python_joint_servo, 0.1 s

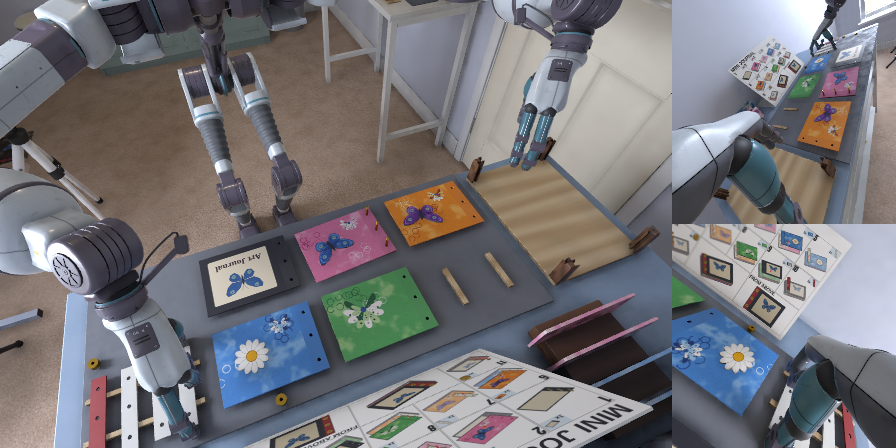R joints 115 53 -82 96 58 -64 48, 870 -271 824, -1 -1 -100, 100 3 -1, 81, tips 18 -3 154, 30 52 80, 6 145 153. L joints 104 76 -56 93 103 -71 -29, 732 490 941, -1 0 -100, -72 69 0, 119, tips 22 14 152, 30 -130 154, 6 -130 154. Torso joints 291. Base. Camera 1129 -100 1449, -56 23 -80, 41 91 -3
right.servo_j([2.013, 0.920, -1.428, 1.682, 1.007, -1.125, 0.829])
right.gripper.move(0.081)
right.move_thumb(0.018, -0.003, 0.154)
right.move_index(0.030, 0.052, 0.080)
right.move_middle(0.006, 0.145, 0.153)
left.servo_j([1.814, 1.319, -0.969, 1.631, 1.797, -1.243, -0.505])
left.gripper.move(0.119)
left.move_thumb(0.022, 0.014, 0.152)
left.move_index(0.030, -0.130, 0.154)
left.move_middle(0.006, -0.130, 0.154)
torso.move(0.291)
base.move(0.000, 0.000, 0.000)

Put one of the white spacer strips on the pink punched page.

right.servo_j([2.010, 0.919, -1.430, 1.680, 1.010, -1.125, 0.828])
right.gripper.move(0.066)
right.move_thumb(0.018, -0.001, 0.153)
right.move_middle(0.006, 0.126, 0.157)
left.servo_j([1.814, 1.318, -0.969, 1.630, 1.796, -1.244, -0.505])
